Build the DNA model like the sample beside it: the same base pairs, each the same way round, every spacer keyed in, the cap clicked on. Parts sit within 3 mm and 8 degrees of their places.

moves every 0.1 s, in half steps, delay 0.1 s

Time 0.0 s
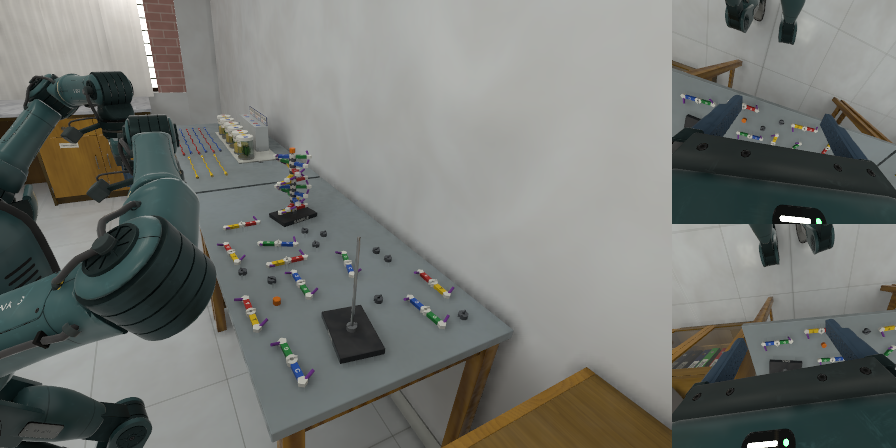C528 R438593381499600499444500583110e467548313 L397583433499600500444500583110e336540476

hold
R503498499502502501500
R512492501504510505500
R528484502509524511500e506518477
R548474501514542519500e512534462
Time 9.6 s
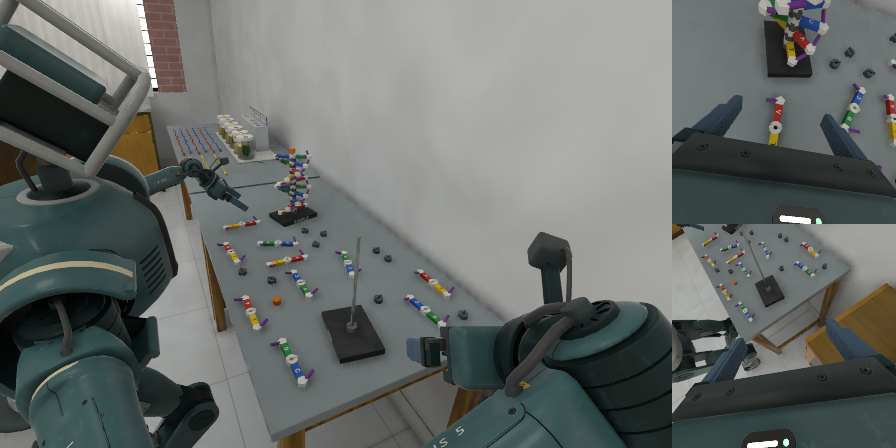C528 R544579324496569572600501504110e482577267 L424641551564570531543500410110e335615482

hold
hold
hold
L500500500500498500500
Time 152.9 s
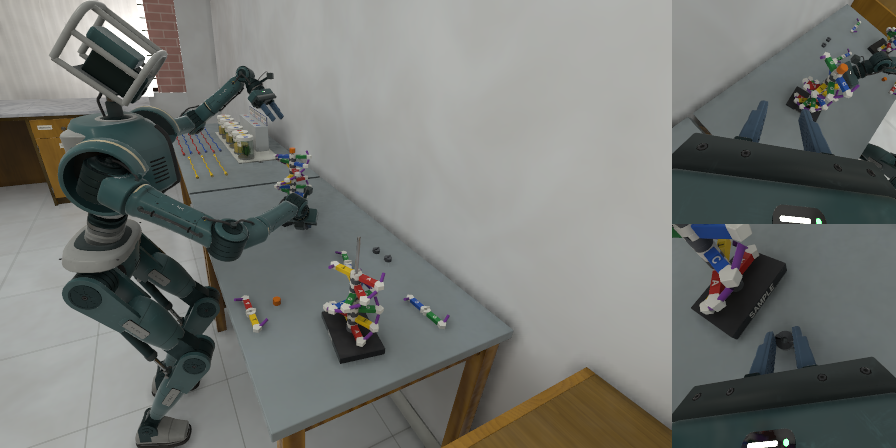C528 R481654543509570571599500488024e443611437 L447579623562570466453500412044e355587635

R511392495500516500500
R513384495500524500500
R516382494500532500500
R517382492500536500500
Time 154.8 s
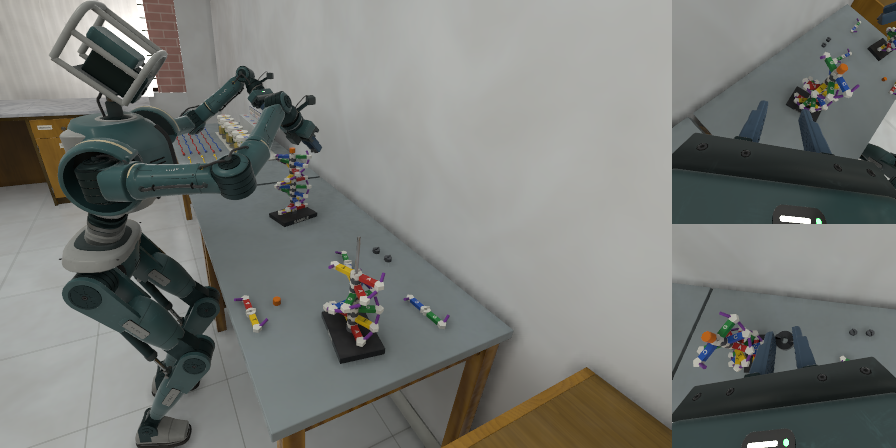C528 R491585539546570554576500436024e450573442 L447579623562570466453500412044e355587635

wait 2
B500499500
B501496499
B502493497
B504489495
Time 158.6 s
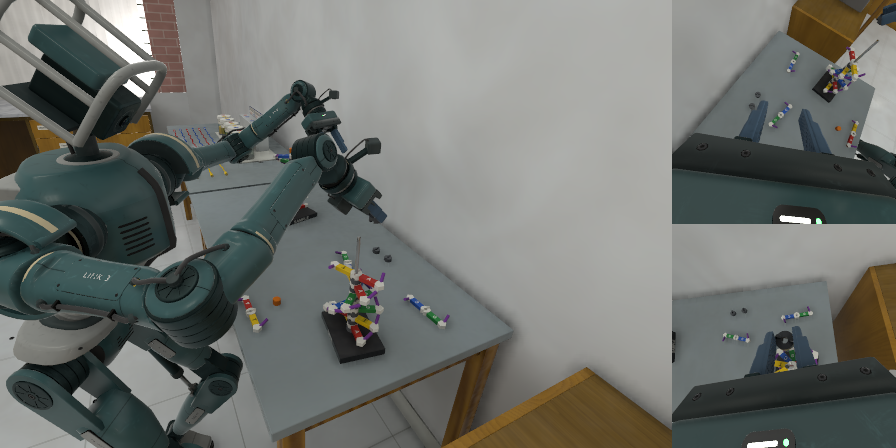C528 R529585418559570541557500418024e464574335 L509579511552570451432500427044e423587545

R483504493500502500500
R466510489500504500500
R463522487500504500500
R469530488499504502500
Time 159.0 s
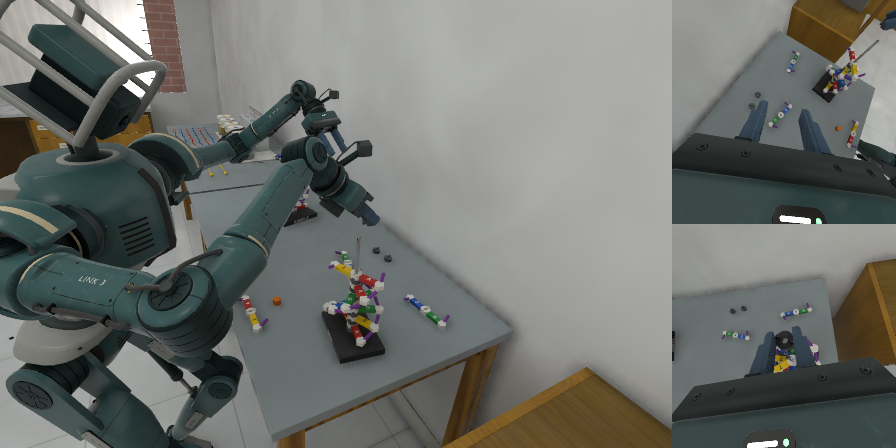C528 R524587416560570540556500417024e463575331 L509579511552570451431500427044e423587545

R482530495
R493524500
R498522499
R501522498
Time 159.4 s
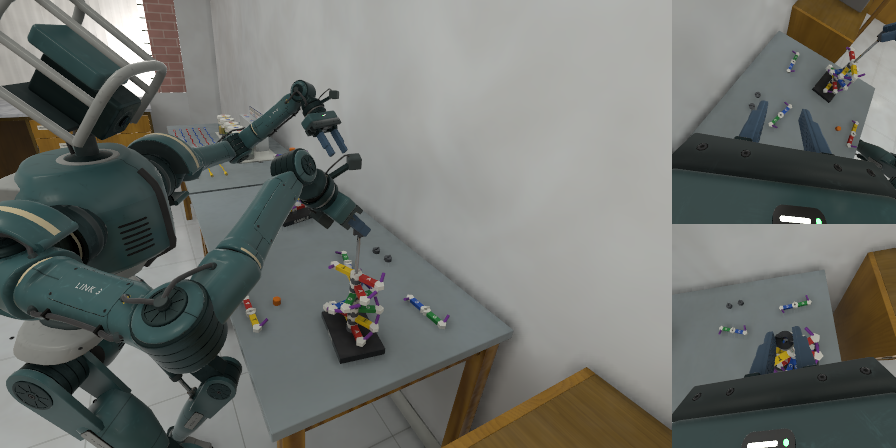C528 R521593415560570538555499416024e463578329 L509579511552570451431500427044e423587545

R500536500
R500554500
R500568500
R500574500
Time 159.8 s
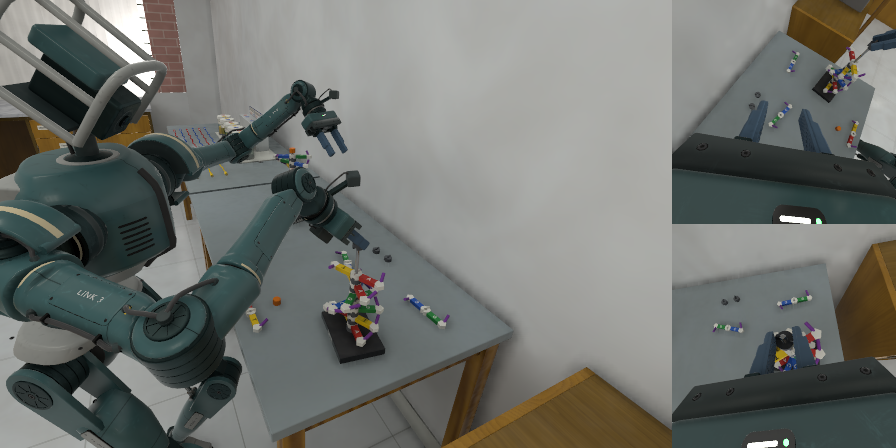C528 R521604415560570539555500416024e462584327 L509579511552570451431500427044e423587545

R500566500
R500550500
R500532500
R500518500
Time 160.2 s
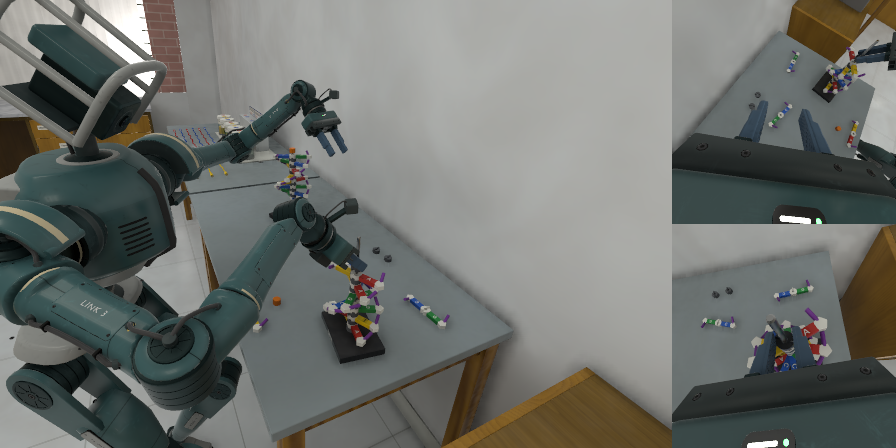C528 R521615415560570539555500416024e461590326 L509579511552570451431500427044e423587545

R500510500
hold
hold
R500500500500500500520
hold
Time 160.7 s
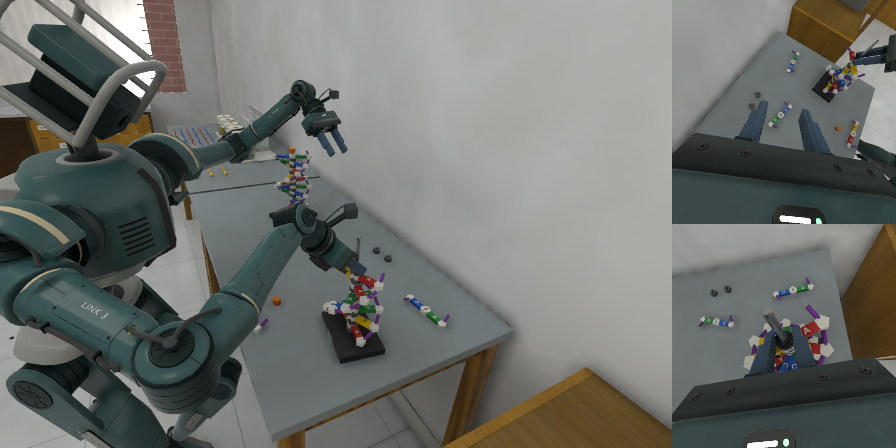C528 R521616415560570539555499416024e461591326 L509579511552570451431500427044e423587545

hold
hold
R498498499 L498502499
R490488490 L490512486500502500500
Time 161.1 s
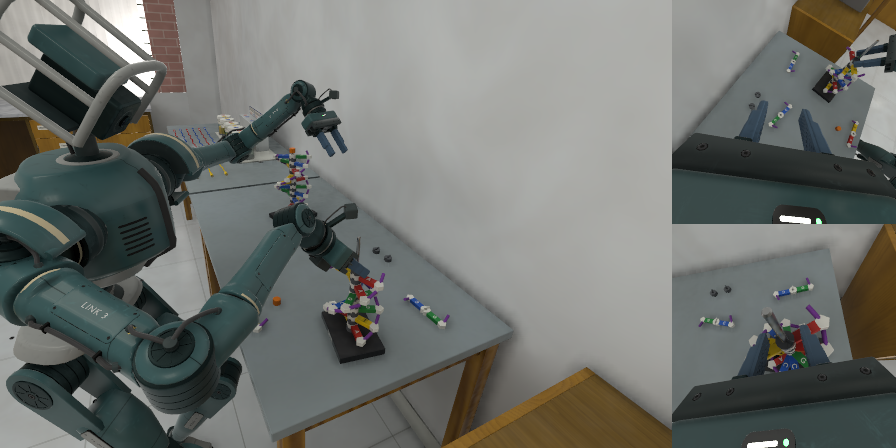C528 R521616415560570539555499416044e461591326 L509579511552570451431500427044e423587546

R479474478 L482524470500506500500
R470462452 L468540451500510500500
R466456426 L455554435500514500500
R467456407e448476420 L447564422500518500500
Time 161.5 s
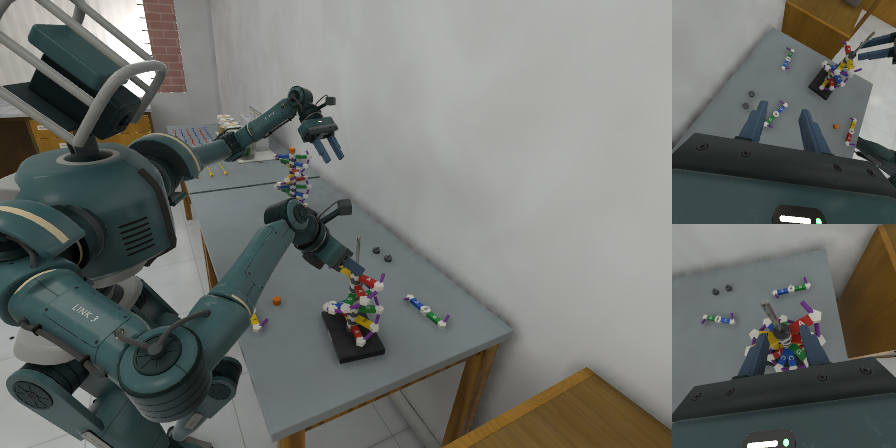C528 R516610408560570539555499416044e456588317 L504586503549571449428500431044e413584548

R471456395e435476414 L442570414500524500500
R474462390500498500500e426482417 L441572413500530500500
R478466388 L441574413499536502500
R479466386500498500500 L441572413497540501500
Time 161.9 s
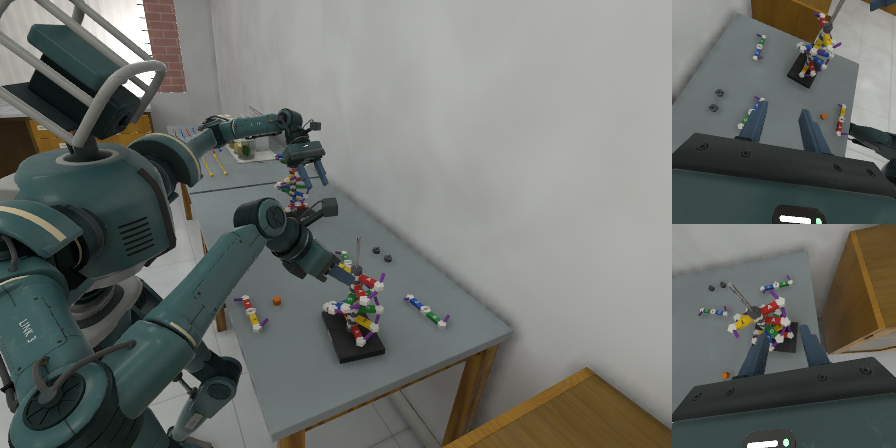C528 R510601385560570539555500417044e441584299 L492601484538571441416500446044e405576550

R479468386499496502500 L441574413498542499500
R479468386 L441574413500544500500
R480468384502498501500 L441574413500544500500
R480470384500496500500 L440572415500542500500
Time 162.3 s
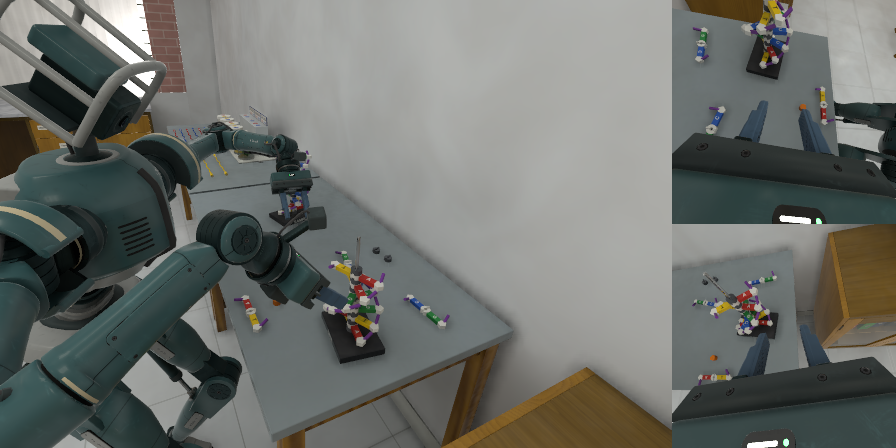C528 R505594360559570540557500418044e422582287 L479617465517570431403500476044e412587548

R480470384 L440572415500540500500
R481468387500498500500 L441574416502534501500
R481468387 L443574417502528501500
R481468387500498500500 L445574421500524500500
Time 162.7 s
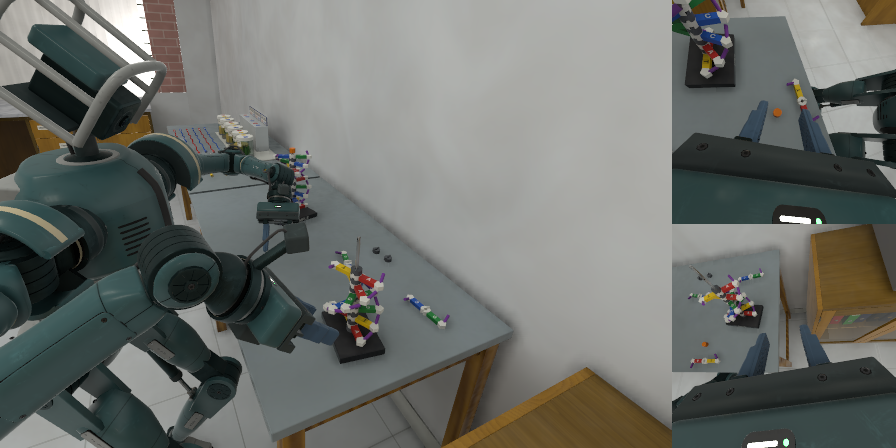C528 R501587335558570542558500419044e408580282 L466633446498570429400500503044e422605542

R481470390 L449574426500520500500
R484476407 L457566439500514500500
R486480425 L467558453500508500500
R492486448 L482544473500504500500
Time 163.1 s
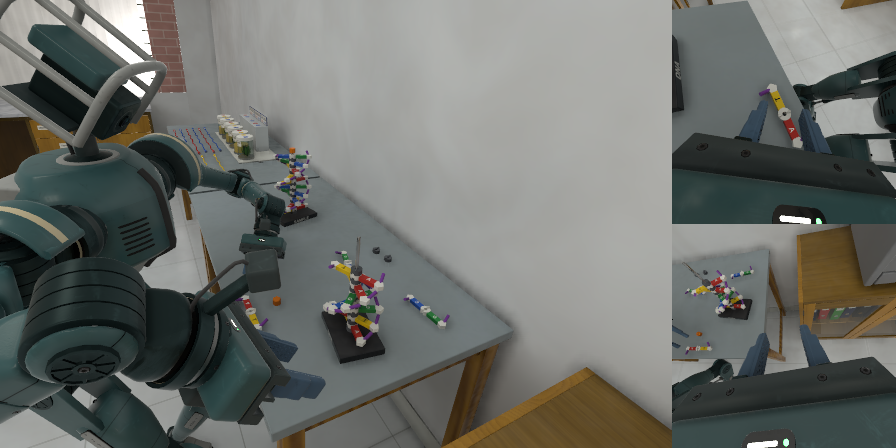C528 R498581313557570542559500419044e402579281 L456648431488570430401500517044e426619534

R495490468499500502500 L494532488
R499496484 L498518499
hold
R500500500
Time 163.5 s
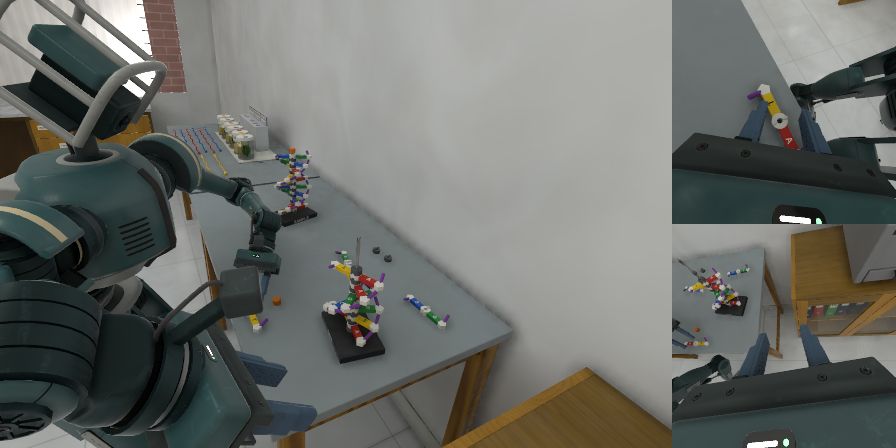C528 R497579307557571542559500420044e402579281 L454654429487570430402500518044e425621533

hold
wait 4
R499500502
hold
hold
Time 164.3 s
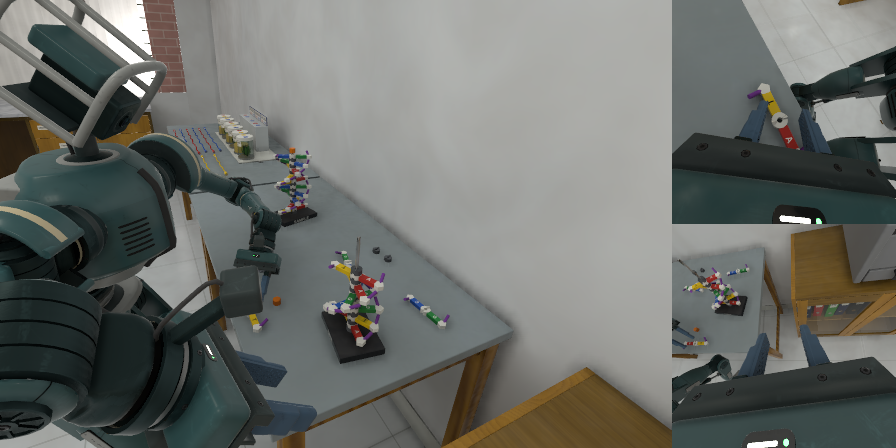C528 R497579307557571542559500419044e402579281 L454654429487570430402500518044e425621533

hold
L501516498
L501532498
L498534499
L499528502500500500471
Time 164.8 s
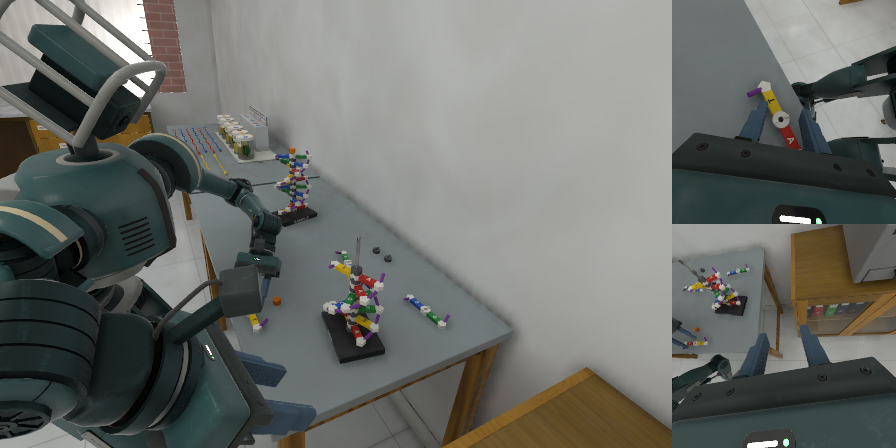C528 R497579307557571542559500419044e402579281 L455658428487570430402500518044e424622532

L500516500
L500506500
hold
hold
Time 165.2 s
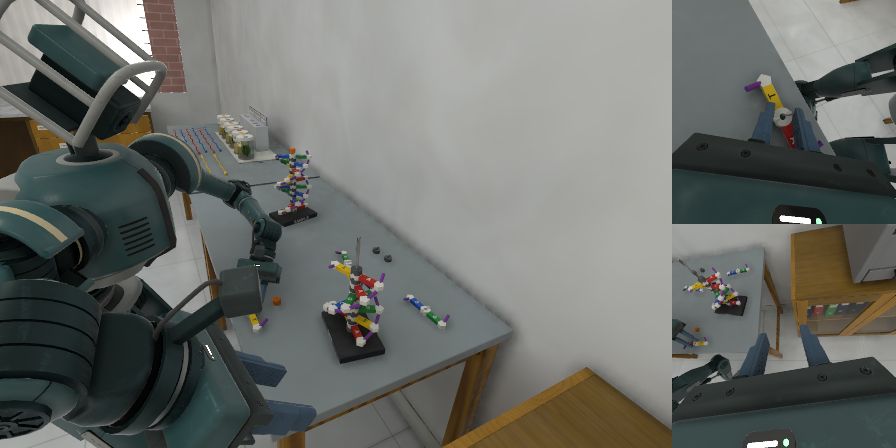C528 R497579307557571542559500419044e402579281 L454661428487570430402500518024e424623532

hold
L500498500
L503482499
L507460500500498500500
L521432498500488500500
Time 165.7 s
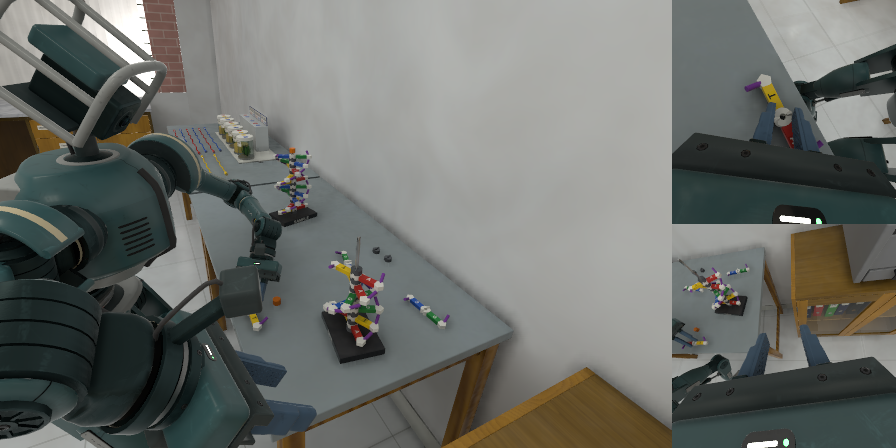C528 R497579307557571542559500419044e402579281 L455658428487570430402499517024e424623532

L535414495499478502500
L545408495500466500500
L547418496500456500500
L545428495498452499500
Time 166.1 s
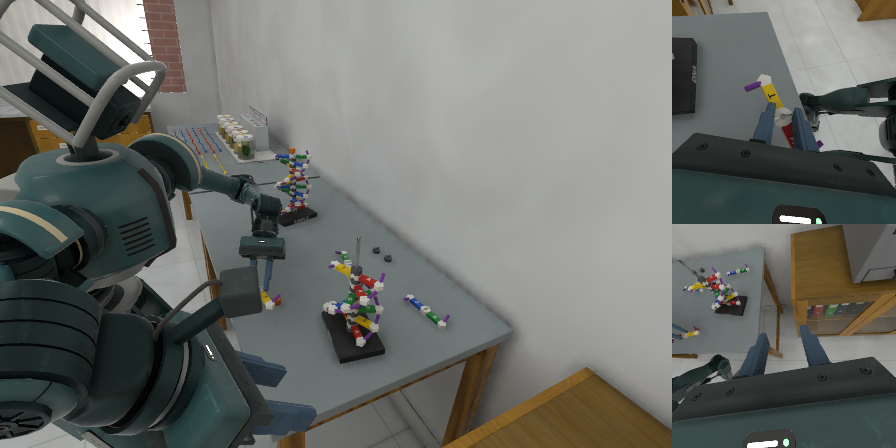C528 R497579307557571542559500419044e402579281 L464639428505570429400500493024e430618532

L541440494498452499500
L539446496499450502500
L539448496499450502500
L541448497500450500500
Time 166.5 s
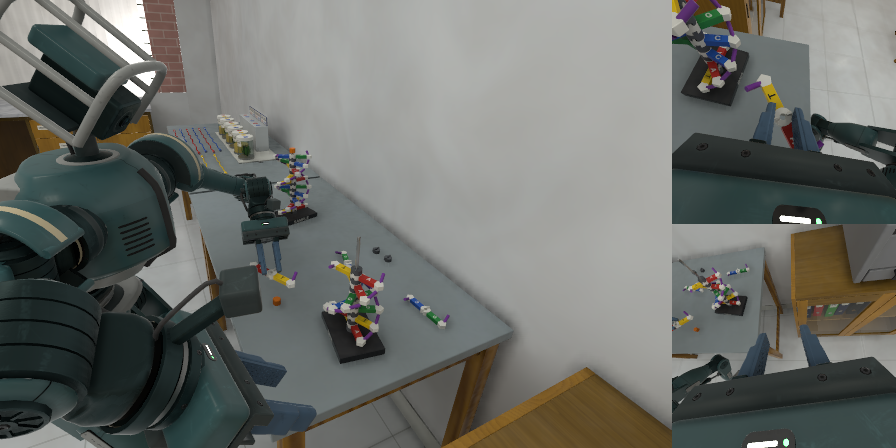C528 R497579307557571542559500419044e402579281 L472628427527570434408500461024e434617530

L546446497500450500500
L557438495500450500500
L565428494500454500500
L576422492500464500500
